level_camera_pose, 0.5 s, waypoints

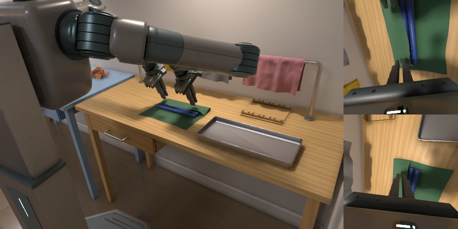R 66 553 1127, 25 91 32, -54 41 -74, 10. L -82 552 1229, 24 91 33, -55 40 -73, 10. Base. Camera 1419, -4 48 88, 100 8 0
R516638532525591532446541426010 L480638557524591533445540427010 B500500500

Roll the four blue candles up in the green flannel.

R522640540503600504441505420010 L485640564502600504441505420012
